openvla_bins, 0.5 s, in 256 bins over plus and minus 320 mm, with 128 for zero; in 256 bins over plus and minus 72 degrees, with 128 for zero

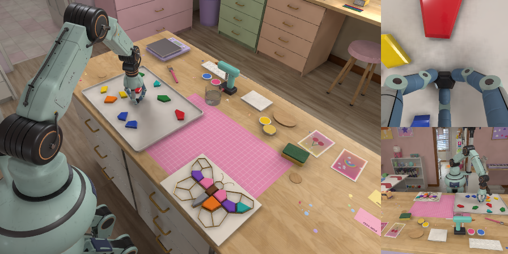R -268 -137 1350, -2 70 71, 88 36 -33, 25, tips 0 -20 146, 17 10 147, -18 11 147. Base. Camera 891, 2 -70 -71

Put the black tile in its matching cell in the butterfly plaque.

129 123 122 128 128 128 14 128 130 127 125 126 126 131 126 126 128 128 128
